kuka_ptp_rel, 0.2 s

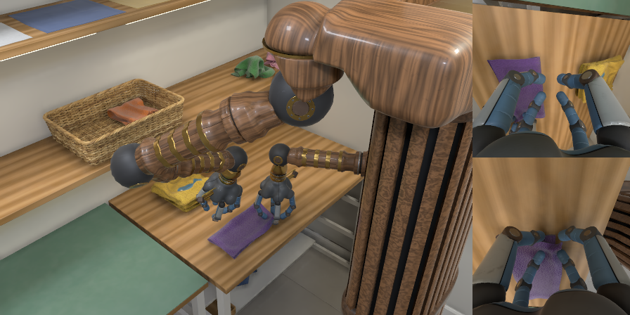R joints -69 -16 43 99 12 -84 -108, 460 -145 20, 4 4 -100, -71 70 0, 43, tips 0 -31 179, 33 0 178, 0 32 178, -34 1 179. L joints 36 64 -128 110 26 -70 -36, 553 74 138, 38 0 -93, 65 71 27, 40, tips 0 30 179, 30 0 179, 0 -30 179, -30 0 179. Torso joints 580. Base. Camera -402 918 1196, 59 -59 -55, -72 -69 -3

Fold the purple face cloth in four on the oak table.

R: GRIP(35.2)
R: SET_thumb({thumb_x 0.0, thumb_y 3.4, thumb_z 0.0})
R: SET_index({index_x -2.3, index_y 0.0, index_z 0.0})
R: SET_middle({middle_x 0.0, middle_y -3.3, middle_z 0.1})
R: SET_ring({ring_x -2.7, ring_y 0.0, ring_z -0.5})
L: GRIP(40.5)
